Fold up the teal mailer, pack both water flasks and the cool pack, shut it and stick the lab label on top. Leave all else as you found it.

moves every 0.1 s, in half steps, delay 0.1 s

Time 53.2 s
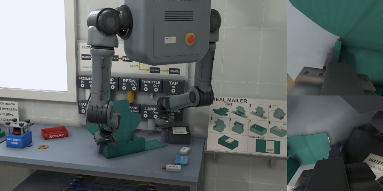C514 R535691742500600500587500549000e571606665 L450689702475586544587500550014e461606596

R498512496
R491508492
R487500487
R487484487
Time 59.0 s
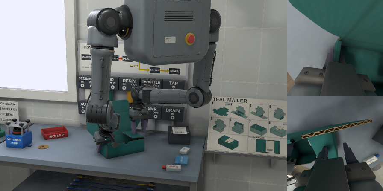C514 R499671721500600500587500549052e568606664 L449689702474586544586500550014e461606596

R497520498513500506500
R493538500523500512500
R494550510535500520500
R492554521545500526500e552498493
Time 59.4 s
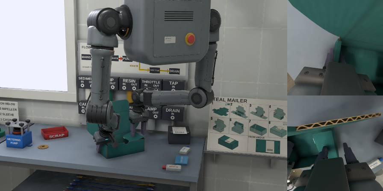C514 R497677721493599512587500549052e575606662 L449689702474586544586500550014e461606596

R491554532550500529500e543498496
R491548537549500527500
R497528524532500518500
hold
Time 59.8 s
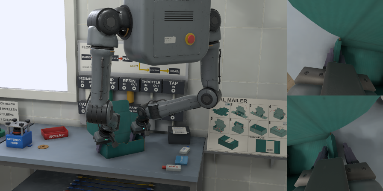C514 R495687727475586544587500550053e581606662 L449689702474586544586500550014e461606596

hold
hold
R507502504501502498460
R507502504501502498460
R505502503501500498460
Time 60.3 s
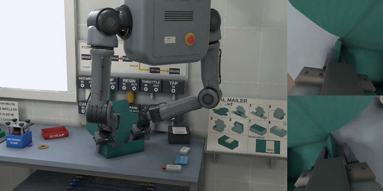C514 R495687728474585546587500549053e581606662 L449689702475586544586500550014e461606596

hold
hold
R507500507500502500469
hold
